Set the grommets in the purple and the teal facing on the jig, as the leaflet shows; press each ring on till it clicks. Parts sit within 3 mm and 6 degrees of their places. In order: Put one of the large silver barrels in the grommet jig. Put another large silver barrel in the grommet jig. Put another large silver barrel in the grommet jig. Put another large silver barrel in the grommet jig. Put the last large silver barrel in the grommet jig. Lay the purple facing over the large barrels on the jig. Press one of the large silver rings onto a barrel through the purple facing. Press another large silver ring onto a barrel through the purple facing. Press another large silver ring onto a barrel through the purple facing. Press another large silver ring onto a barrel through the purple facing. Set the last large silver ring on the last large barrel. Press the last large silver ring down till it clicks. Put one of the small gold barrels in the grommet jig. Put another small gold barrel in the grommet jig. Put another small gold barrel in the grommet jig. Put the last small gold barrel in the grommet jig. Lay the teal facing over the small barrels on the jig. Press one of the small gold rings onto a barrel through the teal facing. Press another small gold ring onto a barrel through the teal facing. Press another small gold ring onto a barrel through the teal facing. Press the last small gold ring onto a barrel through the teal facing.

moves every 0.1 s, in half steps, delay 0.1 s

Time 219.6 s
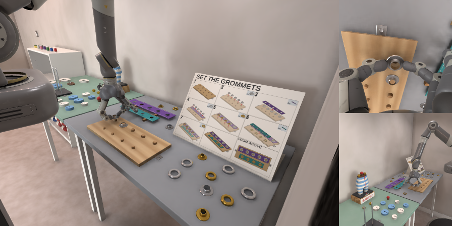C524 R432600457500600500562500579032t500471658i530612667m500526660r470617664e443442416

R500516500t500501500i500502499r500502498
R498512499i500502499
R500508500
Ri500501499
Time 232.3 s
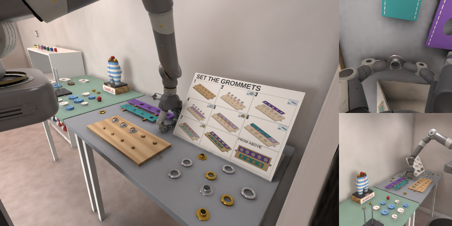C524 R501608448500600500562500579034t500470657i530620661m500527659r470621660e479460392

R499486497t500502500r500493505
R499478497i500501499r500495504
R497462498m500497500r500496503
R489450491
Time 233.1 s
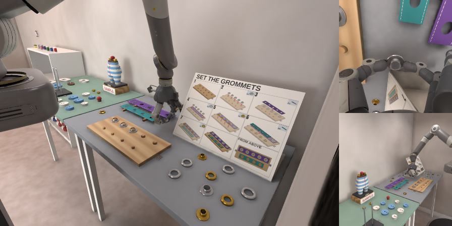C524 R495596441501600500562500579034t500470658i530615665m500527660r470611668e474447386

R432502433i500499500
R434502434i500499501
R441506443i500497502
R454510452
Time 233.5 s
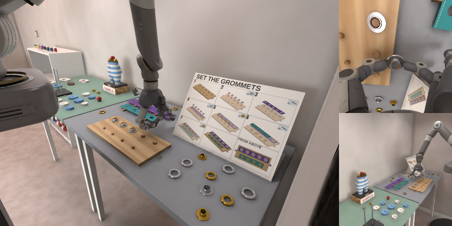C524 R480595427501600500562499579034t500470658i530613666m500527660r470611668e468438384

R471514470i500499500
R486514485i500500499
R493510496
hold
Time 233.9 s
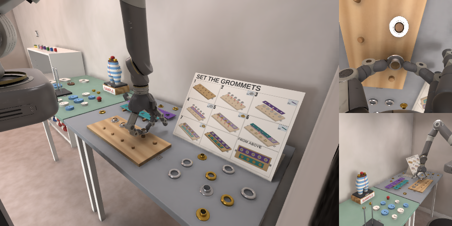C524 R473598419500600500562500579034t500470658i530610668m500527660r470611668e464436387

R500500500
hold
hold
R500506500i500501500m500497499
R500514500r500501499
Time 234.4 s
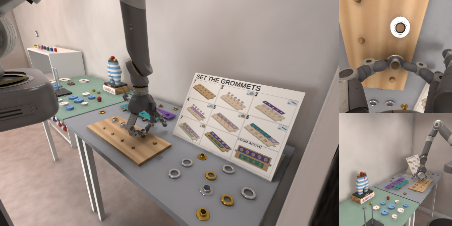C524 R473599419500600500562500579034t500470658i530611667m500527660r470611668e465437388

R500518500i500502499r500502499
R500518500
R500514500i500502499r500502499
R502510501t500502500i500502499r500501499
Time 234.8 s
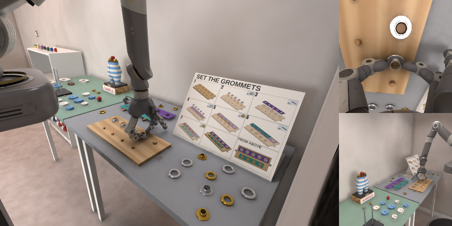C524 R473603419500600500562500579034t500470658i530612666m500527660r470613666e465439390

R502506501r500501499
R500502500
Rr500501499
Ri500501499r500501499
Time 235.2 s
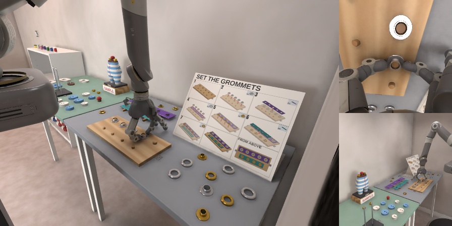C524 R473604419500600500562500579034t500470658i530614665m500527660r470614665e465440391

Rt500501499m500498499
Rt500501500i500501500m500499500
R500498500t500499500i500500501m500501500r500499501
Rt500498500m500502500r500499501
R500496500t500496500i500499501m500504500
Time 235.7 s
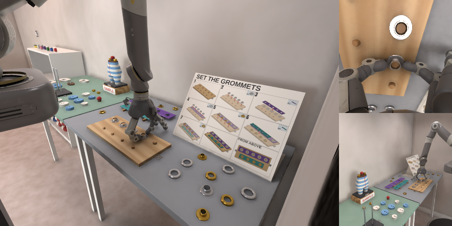C524 R473603419500600500562500579034t500470658i530616664m500527660r470615665e465440391

R500490500t500497500i500503497r500504497
R502480497i500506495r500507494
R510468487500498500500i500508493r500509493
R519462474500494500500e509476436
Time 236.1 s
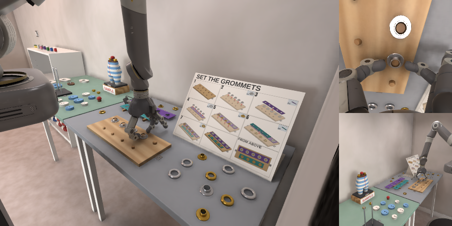C524 R473600419500600500561500579040t500467658i530616665m500531660r470618662e465436387

R539474453500488500500i500508493r500504497e521486424
R555488433500484500500i500505496r500502498e529496422
R564496426501484503500i500505496r500501499e532502421
R565500424501486503500i500502498e529506422
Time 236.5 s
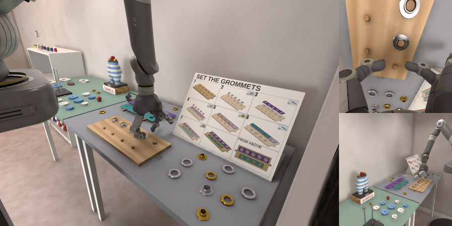C524 R482595407500600500553500585041t500467658i530623659m500531660r470624658e470434370

R563502423500486500500i500501499e525510422
R561500422498484499500i500502498e521510420
R563500423498484499500
R565500424500484500500
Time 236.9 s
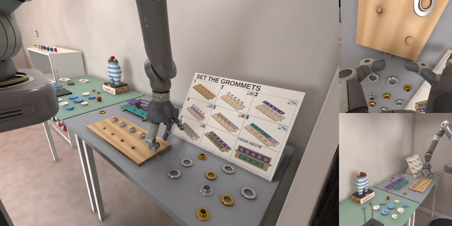C524 R495595392500600500544500590041t500466658i530623659m500531660r470624657e474436356

R563500423500484500500
R563500423500484500500
R563500423500484500500
R563500423501486498500
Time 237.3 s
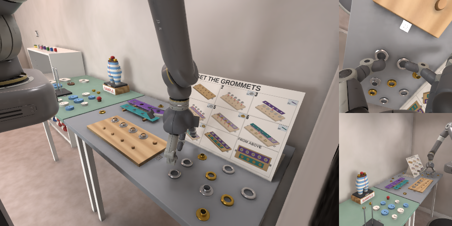C524 R509595375499600500532500595041t500466658i530623659m500531660r470624657e477440339

R563502423499486497500
R560504428498484499500
R552510438498486499500e507532451
R542518448500490500500
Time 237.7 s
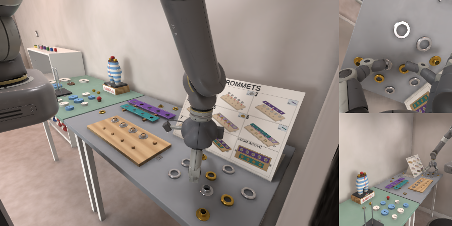C524 R523596359500600500521500598041t500466658i530623659m500531660r470624657e477445326

R525520468500492500500
R511518488
R503512499499498497500
hold
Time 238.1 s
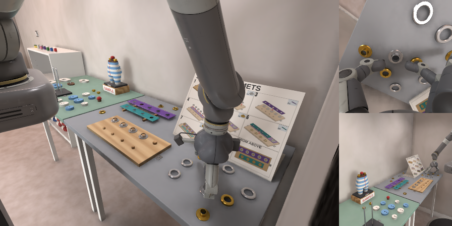C524 R529600351499600500515500599041t500466658i530623659m500531660r470624657e480451319

hold
hold
R500508500
R500518500
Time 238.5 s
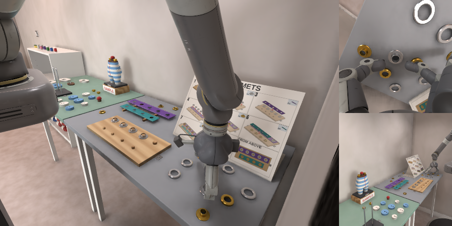C524 R529600351500600500514500599041t500466658i530623659m500531660r470624657e480451320

R500526500
R500530500
R500524500
R500516500
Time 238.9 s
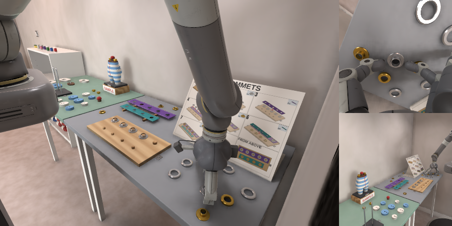C524 R529606351500600500514500599041t500466658i530623659m500531660r470624657e483456321

hold
hold
Rt500505500i500502498m500496500
Rt500506500m500495500
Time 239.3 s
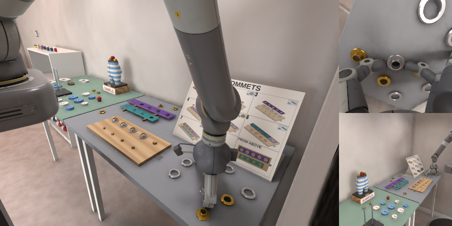C524 R529607351500600500514500599040t500467658i530623659m500530660r470624657e483456321

hold
R499502502t500504500m500495500
Rt500499499i500502498m500498499
Rt500500499i500499500m500497499r500495504
Ri500498502r500493506
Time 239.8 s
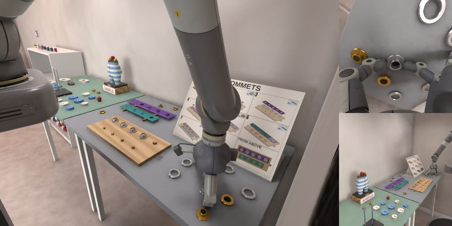C524 R529607351500600500514500599034t500470658i530622660m500527660r470624657e483456321

R498498499t500502499i500498502m500497499r500493506
R498492499i500498501r500493505
R500482500i500498502r500493505
R499470502
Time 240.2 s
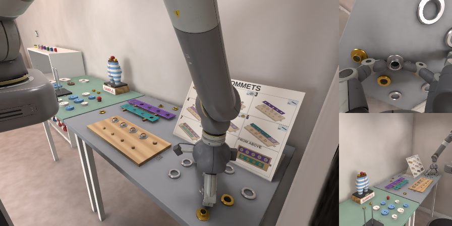C524 R529606351500600500514500599034t500469658i530618663m500526660r470616664e482455321

R492456509i500496503r500496503
R485446521i500497502
R464460546
R447480568i500498501
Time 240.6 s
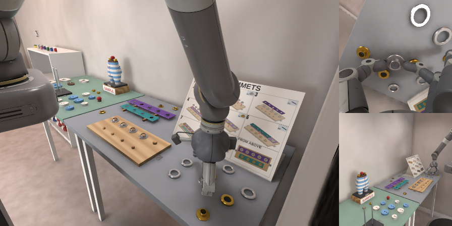C524 R527598353501600500514500599034t500470658i530615665m500526660r470611667e478448322

R440494581499500502500i500497502e498476552
R438498582e501482554
R436500583
R436500583
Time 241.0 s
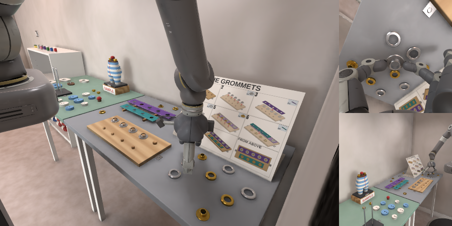C524 R513595372500600500514500599034t500470658i530612667m500526660r470611668e477441337

R436500583
R438500584
R436500583
R437500581e492494565
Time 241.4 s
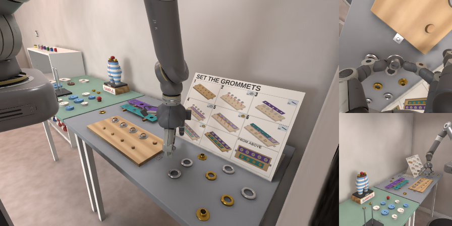C524 R500595388500600500514500599034t500470658i530611667m500526660r470611668e476438349

R445506572
R454510559
R470514540
R484514520
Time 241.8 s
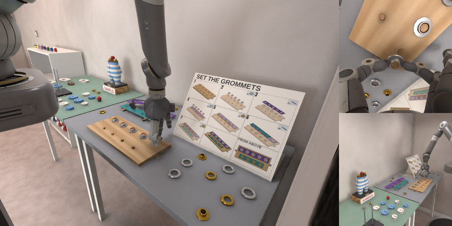C524 R487597405500600500514500599034t500470658i530611667m500526660r470611668e475438366

R494510506502500501500
hold
hold
hold
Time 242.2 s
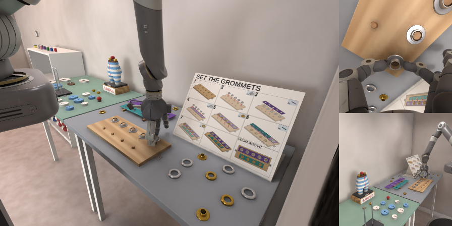C524 R486598407500600500514500599034t500470658i530611667m500526660r470611668e475439367

R500506500
R502514501r500501499
R502518501t500501500i500501499r500502499
R500518500
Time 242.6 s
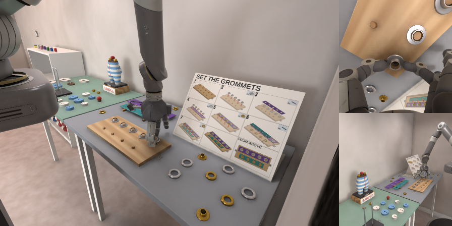C524 R486600407500600500514500599034t500470658i530611667m500526660r470611668e476440368

R500514500i500502499r500502499
R500512500i500502499r500501499
Ri500502499r500501499
hold
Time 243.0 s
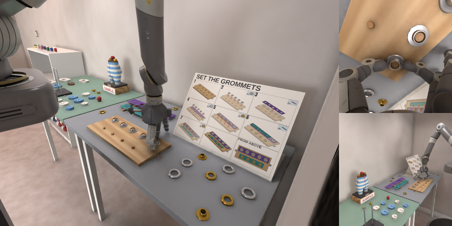C524 R486603407500600500514500599034t500469658i530614666m500526660r470613666e477443370

Ri500501499m500498500r500502499
hold
Rm500499500
Rt500501500r500499501
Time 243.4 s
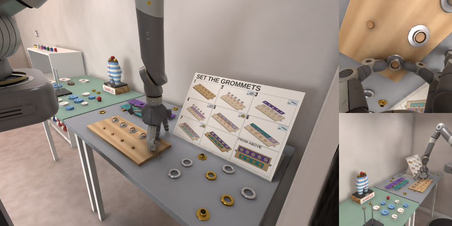C524 R486604407500600500514500599034t500469658i530614665m500526660r470615665e477443371

R500498500t500499500m500501500r500498501
Rt500497500m500502500r500499500
R500496500t500496500m500504500
R500488500t500498500i500504497m500504500r500505496
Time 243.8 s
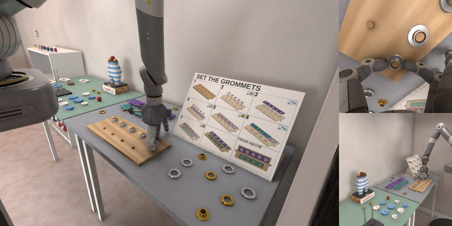C524 R486603407500600500514500599037t500467658i530615665m500528660r470613666e477442370

R500478500i500507495r500508494
R500462500i500508494r500508494
R500448500r500506495
R500456500i500503497r500504497
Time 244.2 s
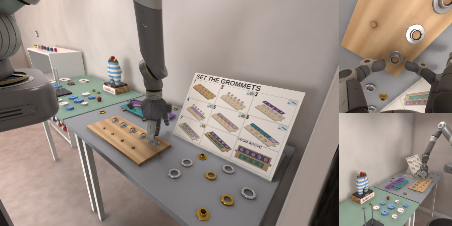C524 R486597407500600500514500599041t500467658i530622659m500531660r470621660e475439367

R500472500
R500486500i500502498
Ri500504496r500501499
hold
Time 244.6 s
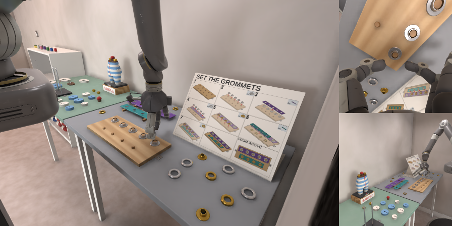C524 R486591407500600500514500599041t500467658i530621660m500531660r470624657e472434363

hold
Rm500501500
Rt500494507i500499500m500507506r500495504
Rt500478517i500488509m500526517r500484512
Rt500457519i500477514m500546518r500474517
Rt500450512i500480512m500550510r500472517
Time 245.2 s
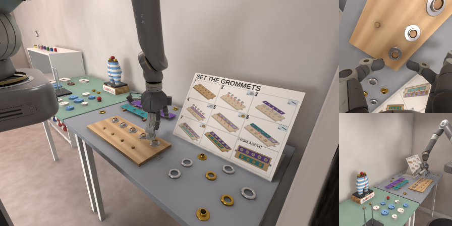C524 R486591407500600500514500599069t500455670i530612667m500547673r470616664e472435363

Rt500465504i500487507r500480511
Rt500481498i500490503r500489505
Rt500491497i500493502m500505499
hold
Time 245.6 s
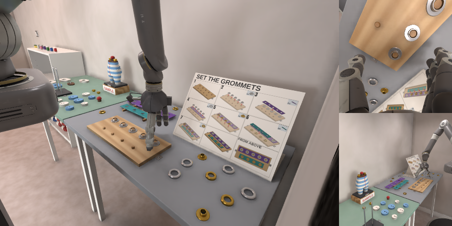C524 R486591407500600500514500599152t500413678i530595677m500589678r470592677e472435363

Rt500501498i500495500m500495500r500495500
R500500504t500511499i500487500m500487500r500488500
R499500509i500488500m500488500r500488500
R497500517500504500500t500510500i500488500m500489500r500489500
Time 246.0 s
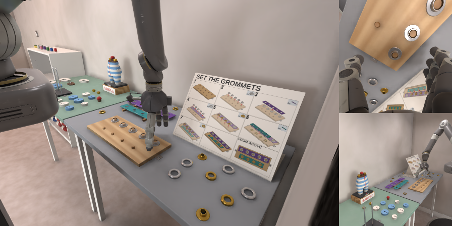C524 R486591408500600500514500599142t500416676i530581678m500581678r470582678e472435363

R496500523t500507500i500488500m500489500r500489500
R494500534500506500500t500507500i500488500m500488500r500488500
R493500540500508500500t500506500i500488500m500489500r500489500
R493500549500508500500t500507500i500488500m500489500r500489500
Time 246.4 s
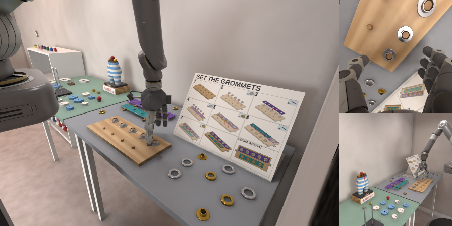C524 R485591413500600500518500598122t500424676i530569678m500569678r470570678e472435367

R491500555500510500500t500507500i500488500m500488500r500488500e501512531
R489500558500510500500t500508500i500488500m500488500r500488500e500514532
R490500561500510500500t500509500i500488500m500488500r500488500e501512535
R490498561500510500500t500510500i500495500m500489500r500489500e500512537
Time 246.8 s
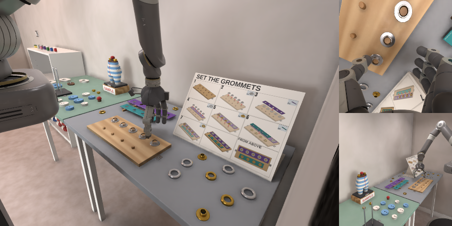C524 R484591424500600500525500597101t500432676i530555678m500556678r470556678e472438374

R490500561501510498500t500511500i500495500m500495500r500495500e497512537
R491500559501510498500t500511500i500496500m500496500r500496500
R491500559500510500500t500511500
R491500559500510500500t500510500
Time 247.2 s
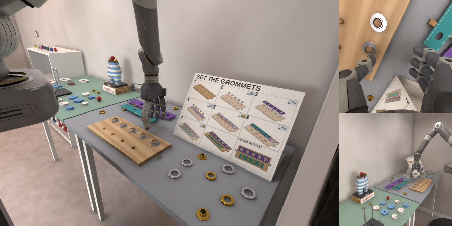C524 R481591438500600500533500595081t500443676i530547678m500547678r470547678e472441382

R490500561502510501500t500505500i500496500m500496500r500495500
R490498561503510499500i500499500m500499500r500499500
R491500559501512498500t500506499i500497500m500497500r500497500
R491500559500510500500t500502500i500501500m500501500r500501500
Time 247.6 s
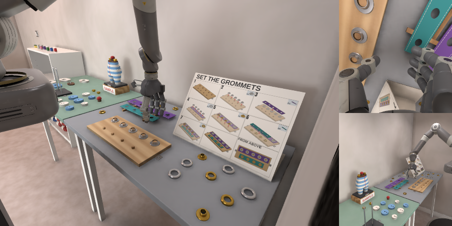C524 R479591453500600500541500591070t500451676i530544678m500544678r470544678e470446393

R491500559500510500500
R491500559500510500500
R490500561500510500500r500501500
R490500561503510499500i500501500
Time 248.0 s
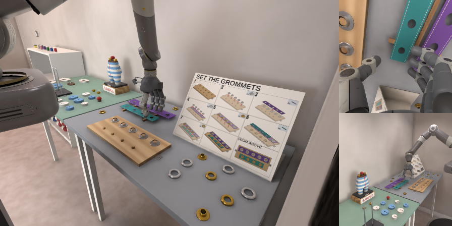C524 R477591465500600499548501588068t500453676i530544678m500544678r470544678e469449399

R491500559503510499500
R491498559500512500500
R491500559500512500500e491528532
R491500559501510498500e491528532
